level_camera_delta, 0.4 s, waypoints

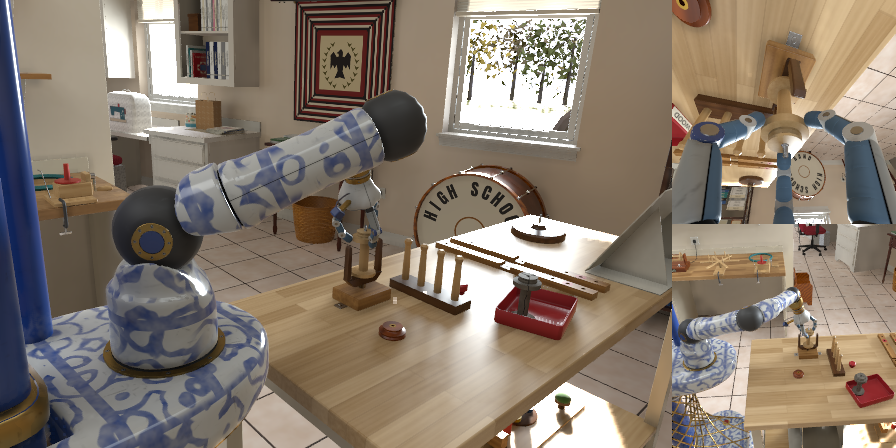R 79 357 1113, 17 94 30, -48 -18 86, 52, tips 0 -33 147, 30 17 146, -30 17 146. Base. Camera 518, 1 29 96, 100 -4 0

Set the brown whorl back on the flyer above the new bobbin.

R500485500500500500515t500491500i507504500m492505500 B500500500
